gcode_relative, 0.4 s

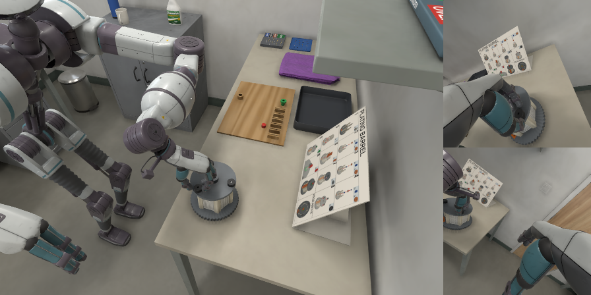R 515 -496 340, 0 0 -100, 100 0 0, 119, tips 21 -14 152, 30 130 154, 6 130 155. L 701 -160 164, 0 0 -100, -90 -44 0, 26, tips 21 -35 154, 34 -81 155, 9 -82 154. Base. Camera 915 -585 844, -20 65 -73, 96 27 -2

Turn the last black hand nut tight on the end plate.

T2 G91 G1 X-0.1 Y0.0 Z-6.0 A-0.1 B-0.1 C0.2 S5.1
T2 M100 (thumb) 1.1 -10.3 -3.3
T2 M100 (index) -1.6 5.5 -1.4
T2 M100 (middle) 0.0 4.1 -1.5
